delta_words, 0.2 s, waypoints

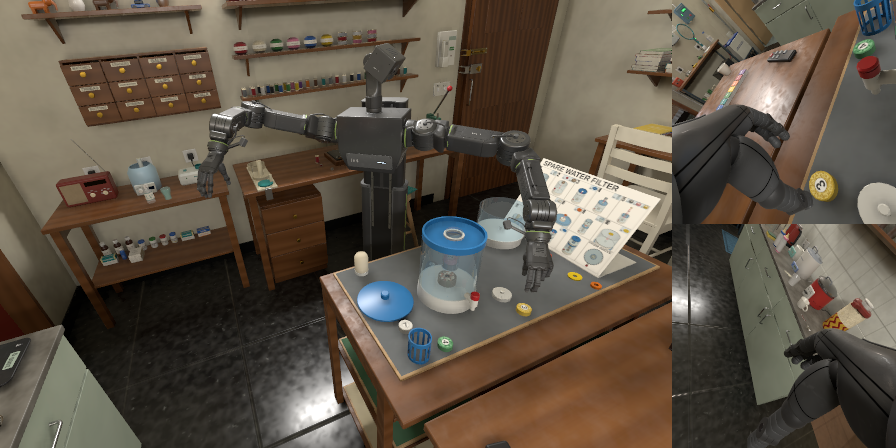R -413 437 995, -1 100 -1, -39 -1 -92, 81, tips 13 -10 103, 18 89 104, 3 90 105, -11 90 102, -24 88 86. L 511 678 747, -1 100 1, 24 0 97, 59, tips 12 -4 105, 20 -75 106, 5 -75 105, -8 -33 56, -18 -33 50. Base. Camera 1570, -3 52 86, 100 7 0

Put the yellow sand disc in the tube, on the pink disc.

R right 0 L right 13 down 59 away 2 ccw 6t500500500i500500500m500500500r500500500l500500500 B500500500
